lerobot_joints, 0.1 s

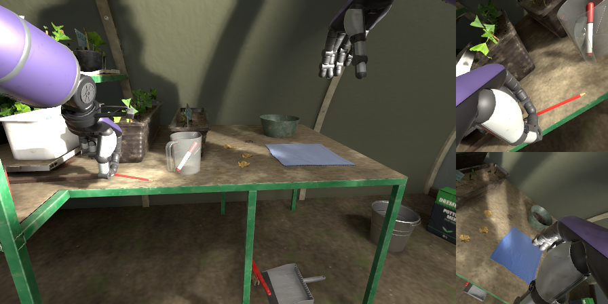R joints 54 7 -45 93 16 -100 46, 843 -39 389, 0 0 -100, 100 0 0, 168, tips 26 -18 216, 37 182 218, 7 183 219, -22 184 213, -49 181 180. L joints 47 53 -66 61 58 -31 18, 872 718 38, 2 5 -100, -100 -5 -3, 0, tips 29 -72 195, 32 -95 197, 12 -79 110, -18 -75 98, -39 -74 89. Torso joints 645. Camera 79 422 377, 94 -12 -31, -12 -99 2
{"right_j1.pos": 54.1, "right_j2.pos": 6.8, "right_j3.pos": -44.7, "right_j4.pos": 93.4, "right_j5.pos": 16.2, "right_j6.pos": -100.0, "right_j7.pos": 45.7, "right_grip.pos": 100, "right_thumb_x.pos": 26.2, "right_thumb_y.pos": -18.5, "right_thumb_z.pos": 216.2, "right_index_x.pos": 36.9, "right_index_y.pos": 182.3, "right_index_z.pos": 218.3, "right_middle_x.pos": 6.9, "right_middle_y.pos": 183.1, "right_middle_z.pos": 219.3, "right_ring_x.pos": -21.9, "right_ring_y.pos": 183.8, "right_ring_z.pos": 212.8, "right_little_x.pos": -49.1, "right_little_y.pos": 180.7, "right_little_z.pos": 180.0, "left_j1.pos": 47.5, "left_j2.pos": 52.9, "left_j3.pos": -65.8, "left_j4.pos": 61.3, "left_j5.pos": 58.1, "left_j6.pos": -30.6, "left_j7.pos": 18.4, "left_grip.pos": 0, "left_thumb_x.pos": 29.4, "left_thumb_y.pos": -71.9, "left_thumb_z.pos": 195.1, "left_index_x.pos": 31.7, "left_index_y.pos": -94.6, "left_index_z.pos": 197.3, "left_middle_x.pos": 11.5, "left_middle_y.pos": -78.7, "left_middle_z.pos": 109.6, "left_ring_x.pos": -17.8, "left_ring_y.pos": -74.6, "left_ring_z.pos": 98.0, "left_little_x.pos": -38.9, "left_little_y.pos": -73.5, "left_little_z.pos": 88.9, "t1.pos": 645.0}

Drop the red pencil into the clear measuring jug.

{"right_j1.pos": 54.1, "right_j2.pos": 6.8, "right_j3.pos": -44.7, "right_j4.pos": 93.4, "right_j5.pos": 16.2, "right_j6.pos": -100.0, "right_j7.pos": 45.7, "right_grip.pos": 100, "right_thumb_x.pos": 26.1, "right_thumb_y.pos": -18.5, "right_thumb_z.pos": 216.2, "right_index_x.pos": 36.9, "right_index_y.pos": 182.3, "right_index_z.pos": 218.3, "right_middle_x.pos": 6.9, "right_middle_y.pos": 183.1, "right_middle_z.pos": 219.3, "right_ring_x.pos": -22.0, "right_ring_y.pos": 183.8, "right_ring_z.pos": 212.8, "right_little_x.pos": -49.1, "right_little_y.pos": 180.7, "right_little_z.pos": 180.0, "left_j1.pos": 47.9, "left_j2.pos": 53.2, "left_j3.pos": -65.7, "left_j4.pos": 62.0, "left_j5.pos": 57.4, "left_j6.pos": -31.6, "left_j7.pos": 18.9, "left_grip.pos": 0, "left_thumb_x.pos": 30.4, "left_thumb_y.pos": -78.9, "left_thumb_z.pos": 192.4, "left_index_x.pos": 32.6, "left_index_y.pos": -88.3, "left_index_z.pos": 194.5, "left_middle_x.pos": 11.5, "left_middle_y.pos": -78.8, "left_middle_z.pos": 109.4, "left_ring_x.pos": -18.2, "left_ring_y.pos": -75.1, "left_ring_z.pos": 97.4, "left_little_x.pos": -37.8, "left_little_y.pos": -72.7, "left_little_z.pos": 89.1, "t1.pos": 645.0}
